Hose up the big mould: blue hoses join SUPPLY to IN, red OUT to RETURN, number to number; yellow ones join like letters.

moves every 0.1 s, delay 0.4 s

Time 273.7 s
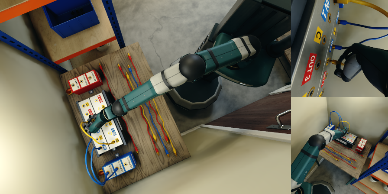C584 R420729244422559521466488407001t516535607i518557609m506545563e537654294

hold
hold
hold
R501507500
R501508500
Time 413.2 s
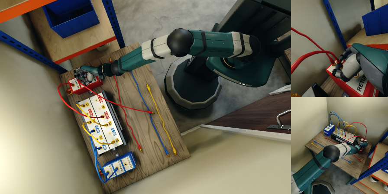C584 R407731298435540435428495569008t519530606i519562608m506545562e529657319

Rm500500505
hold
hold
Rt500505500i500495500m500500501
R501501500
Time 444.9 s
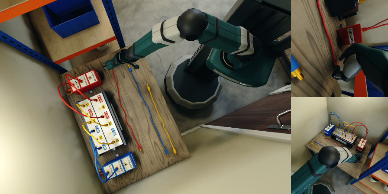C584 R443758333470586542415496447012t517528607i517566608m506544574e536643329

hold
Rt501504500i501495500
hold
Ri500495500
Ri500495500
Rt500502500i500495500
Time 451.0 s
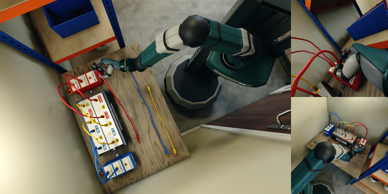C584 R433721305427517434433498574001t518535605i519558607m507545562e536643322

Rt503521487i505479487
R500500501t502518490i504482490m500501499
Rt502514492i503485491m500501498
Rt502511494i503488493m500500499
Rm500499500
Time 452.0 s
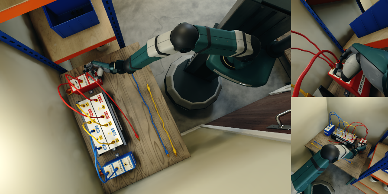C584 R419726303427517434433498574001t518535606i518557608m507546561e531651321

R500505500
R498504500
R496503499500500500500t501513493m500500501
R495503499t502516491i503485491
R495503499t502518489i504483489
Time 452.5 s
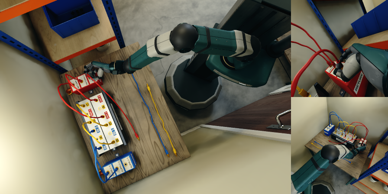C584 R419729303428524435432493573001t518535606i519557608m507545562e531652321

R495503500t502521488i504481487
R496503500t502523486i505479485
R498503500t503525484i506477483
R501503500t503525483
R503504500
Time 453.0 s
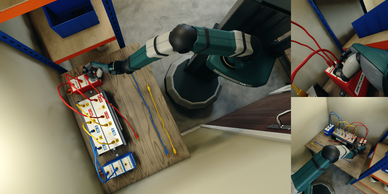C584 R417729303428524435432492573001t519535605i519557608m507545563e530654321

R503505500t502525483
R503505500
hold
hold
hold
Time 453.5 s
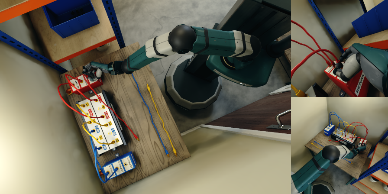C584 R417730303428524435432492573001t520535605i519557608m507545563e530654321

hold
R501506499i506476482
hold
R502507499
R504507500
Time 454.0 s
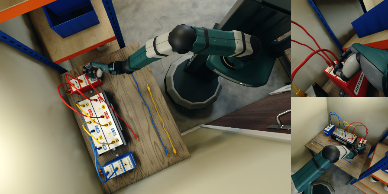C584 R417730303428524435432492573001t519535606i518557608m507545563e530654321

R503508500
R501507500
hold
hold
hold
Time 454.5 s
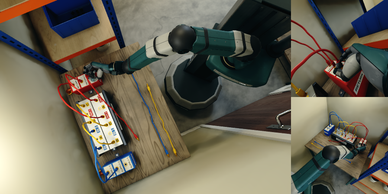C584 R418731303428524435432492573001t519536606i518557608m507545563e530655321

hold
hold
Rt502523485i506477482
R501505500t501512494i503487493
Rt500499500i500499500
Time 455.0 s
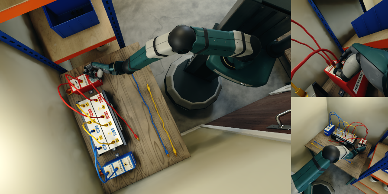C584 R418731303428524435432492573001t519536606i518557608m507545563e530655321

Rt500498500i500502500
R501504499t500496500i500504500
R500499500t499494501i499507499m500499503
R500495500499500499500t498494502i499506499m500499506
R501492501499500498500t499498500
R501492501499500497500t499501499i500501500m500500506
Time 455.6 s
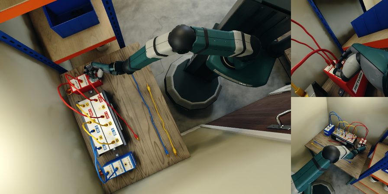C584 R418732303428524435432492573003t520534606i518558609m507545563e530655321

R500492501i500499500m500500506
R500493500499500499500t500501500
R500496500499500499500
hold
hold
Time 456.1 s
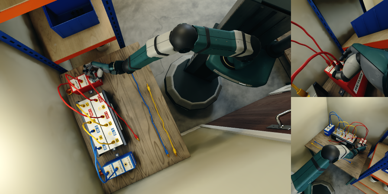C584 R418729303429526435432495573011t518529607i517565608m507544569e531652321

R500500500
hold
Rt500504500i501495500
hold
Rt500504500
Ri500495500
Rt500502500i500495500
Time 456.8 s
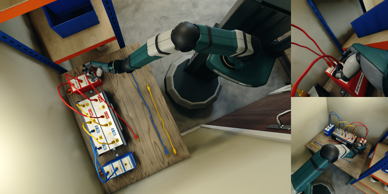C584 R418728303429526435432497573009t518530607i518564608m507544574e532650321

Rt500498500i500495500
Rt500497500i501495500
Ri501495500
R500499500t500508496i501494496m500500499
Rt502520490i503486489m500500497
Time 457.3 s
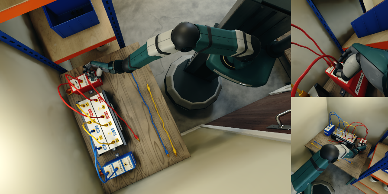C584 R418728303429526435432497573001t518534607i519556608m507544574e532650321

Rt504528482i505479481
R500500500m500500497
Rt504526481i506477480m500500497
Rm500500497
Ri506476480m500500497
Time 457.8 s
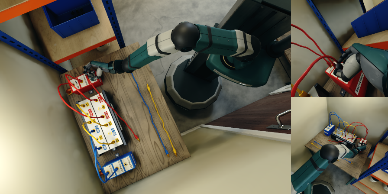C584 R418727303429526435432497573000t518535606i519553608m507544572e532650321

Rt504526481m500500497
Rt505529477i507473475m500500497
R501502500501500500500m500500497
R501503500m500500497
R501505501m500501498
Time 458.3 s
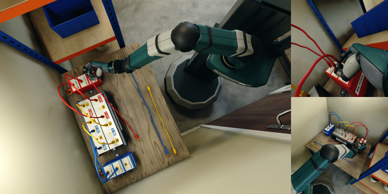C584 R418727303429526435432497573000t518537606i519553608m507544567e532650321

R501509500
R500515500
R500520500
R501524501
R501525501500500498500
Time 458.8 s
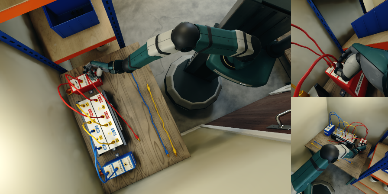C584 R418727303429526435432496573000t518538606i519553608m507545563e532650321

R502522501
hold
hold
hold
hold
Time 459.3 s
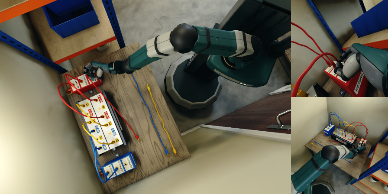C584 R418729303428524435432495573000t519538606i519553608m507545563e530653321

R502516500t503526480i506475478
R502510501t501514492i503488490m500499504
R502504501t499498500i499505498m499498508
R502500501t498491501i498512500m499499507
R502499501t498489501i498513499
R501498501t498488502i498512501m500500502
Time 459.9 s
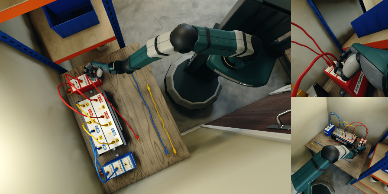C584 R418729303428525435432495573000t519538606i519553608m507545563e530653321

R504495503t500495500i500504500m500500502
R509491506500501500500t501500500i500499501m500500504
R520485510500501500500m500500503
R530481511500501500500t500502500i500498500
R541479508500501500500
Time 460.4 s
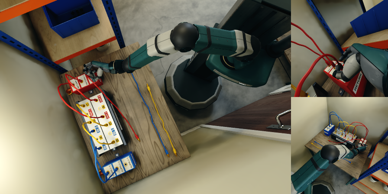C584 R418729303429526435432496573012t517528607i517567607m506544571e532651321

R547480502501500500500
R548481491504497498500
R544482478507494496500
R536485466510491495500
R528488458512489494500
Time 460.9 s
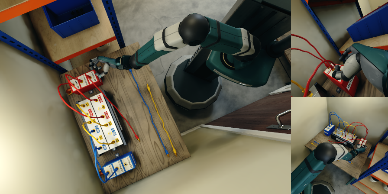C584 R431721308427526437433496575011t518528607i517566608m506543574e539639323

R522491454513488494500
R520493454513487494500
R520495455513487494500
R519495455513487495500
R518496456513486495500
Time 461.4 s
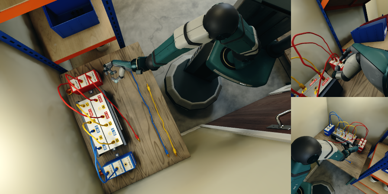C584 R452713297437540434425491566011t517528607i517566608m506543574e554624320

R518498456513486496500
R518500457513486496500
R518502457512486496500
R518506457512486497500
R519511457512485497500
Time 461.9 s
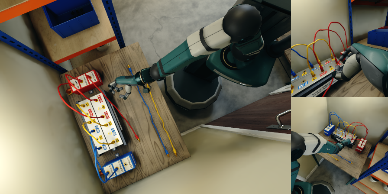C584 R463711274457561434411485544011t517528607i517566608m506543574e564617314

R518517458512485498500
R518522458511485498500
R518529459511486498500
R517534461511486498500
R515539464510487499500
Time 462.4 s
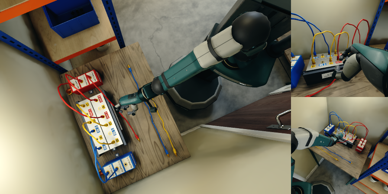C584 R472714255475576440403484520011t517528607i517566608m506543574e567617308

R513542469508489499500
R509541478505492500500
R505536487503495500500
R502529494
R501521498
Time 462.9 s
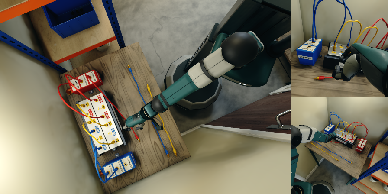C584 R482731234493589455402486488011t517528607i517566608m506543574e562624297

R500512500500500500500
hold
hold
hold
R500506497
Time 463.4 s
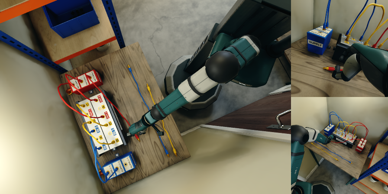C584 R485748227497591459403488479011t517528607i517566608m506543574e555634289

R499514494501499499500
R498520492
R497522492501499499500
R498520494
R499516497
R499511499
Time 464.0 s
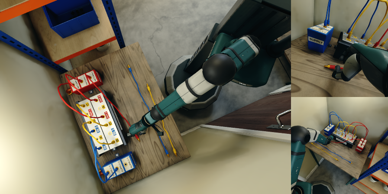C584 R484752226498592460403488479011t517528607i517566608m506543574e554637287

R499508500
hold
hold
hold
R499503499t500503500i501495500
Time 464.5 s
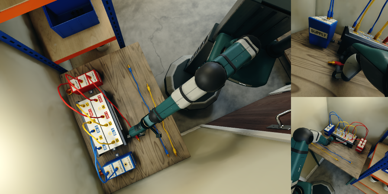C584 R483761223499592461403490478011t517528607i517566608m506543574e550644284

R499504499
Ri501495500
Rt499502501i500495500
Rt499502501i500495500
Rt499499501i500497500
Rt500508497i502492495m500500499
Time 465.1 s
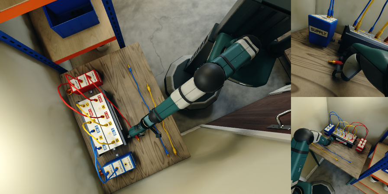C584 R483762223499592461403490478007t518531605i518562608m506543574e549645283

Rt502518491i504483488m500500497
Rt503525485i505478482
Ri504480485m500500497
Rt502525484i505478485m500500497
R500502500m500500497
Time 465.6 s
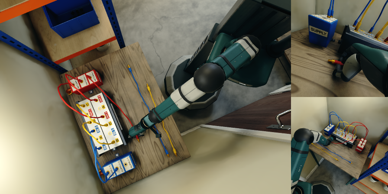C584 R483762223499592461403490478002t518532605i519557607m506543574e549645283

Rm500500497
Ri505477484m500500497
hold
Rm500500497
R500497500
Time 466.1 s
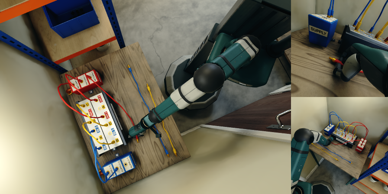C584 R483763223499592460403489478000t519535605i519557607m506543569e549645283

R500489500
R501476503500499502500m500501498
R504464507501498503500t501520486i504480486m500501498
R510463516504495506500t501516490i504483490m500500497
R515468525507492510500t500512492i503487492m500501498
R518474531509490513500t500512493i502488493
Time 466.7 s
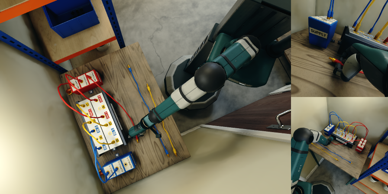C584 R483760223499592461403489478000t519535606i519557607m506543565e550644284

R519478532510490513500t500515491i503485491
R520480531510490513500t501518489i503483489m500500501
R520480531510490513500t502521486i500481487
R519480532511491513500t504523484i503479485
R519481532511492513500t504525482i505477483
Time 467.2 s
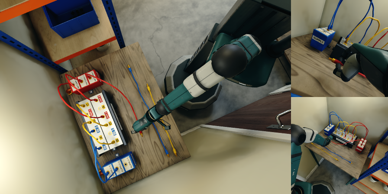C584 R489743235488594469410477464001t519534606i521557608m506545561e559629292

R515482530511492513500
R511483528512493513500
R503485525512493513500
R495487522512494513500t504522484i505479485
R484489517512495513500t503519487i504482488m500501499
